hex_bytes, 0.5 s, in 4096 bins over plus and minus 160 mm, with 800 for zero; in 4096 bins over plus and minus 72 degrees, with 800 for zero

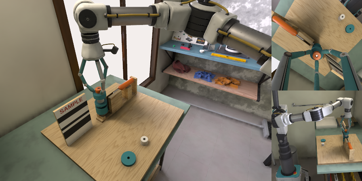R -155 364 528, 0 100 -1, -45 0 -89, 40, tips 0 -26 200, 23 13 200, -23 13 199. Base. Camera 554, 0 57 82, 100 -1 0

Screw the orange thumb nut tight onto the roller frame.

8008037F88027FF253C53800800800800800800800800800800800800
